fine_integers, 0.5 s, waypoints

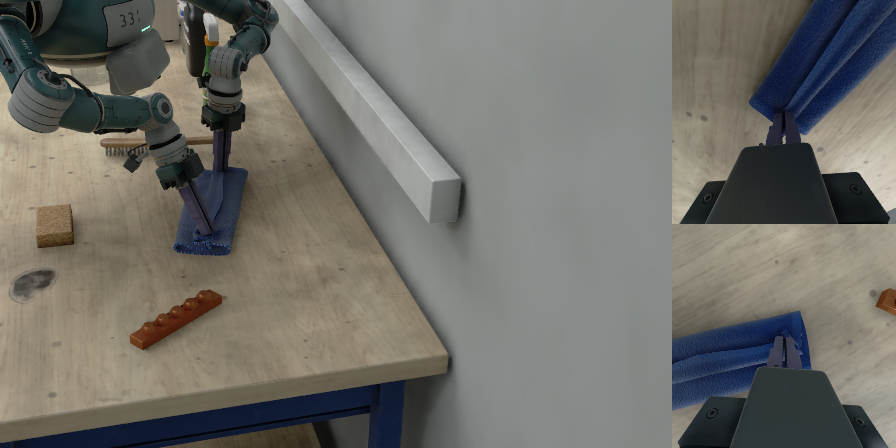R 347 -86 36, 39 9 -92, 19 -98 -1, 3. L 214 144 34, -12 4 -99, -33 -94 0, 4. Camera 1242 -1238 848, -42 77 -48, 87 49 3
34677,-8643,3605,-30113,-2883,-6305,325,21426,14374,3413,-30720,5271,2026,367

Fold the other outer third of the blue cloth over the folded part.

34364,-9324,3473,-30243,-2858,-6385,3023,20688,14400,3302,-30565,5237,2622,2967
